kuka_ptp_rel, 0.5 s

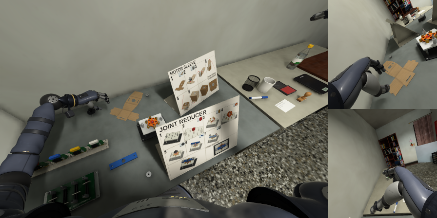R joints 47 86 -6 131 35 -93 119, 470 -467 585, 91 -5 -40, 8 -95 31, 96, tips 15 -12 123, 21 106 124, 4 106 125, -13 107 122, -28 104 102. L joints 23 44 -11 83 89 -61 -53, 590 320 131, 24 -26 -94, -63 69 -35, 39, tips 15 -20 125, 24 -75 126, 6 -74 125, -10 -40 66, -22 -39 60. Torso joints 671. Base. Camera 125 -5 654, 62 -4 -79, -6 -100 0

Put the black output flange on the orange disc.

R: PTP_REL {A1 0.03, A2 -0.05, A3 -0.03, A4 -0.01, A5 -0.03, A6 -0.02, A7 -0.03}
L: PTP_REL {A1 -1.97, A2 2.36, A3 1.14, A4 -0.21, A5 -13.15, A6 9.65, A7 18.39}
L: GRIP(39.9)
